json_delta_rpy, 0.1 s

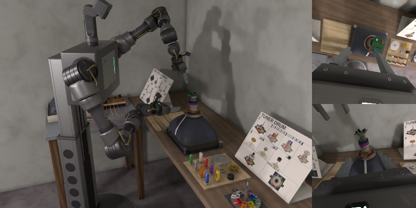R 464 135 1024, 74 66 -14, 67 -74 0, 75. L 510 269 1150, 28 15 -95, 47 -88 0, 78. Base. Camera 599 -1378 1650, -15 92 -37, 99 15 -1

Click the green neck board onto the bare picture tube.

{"done": true}
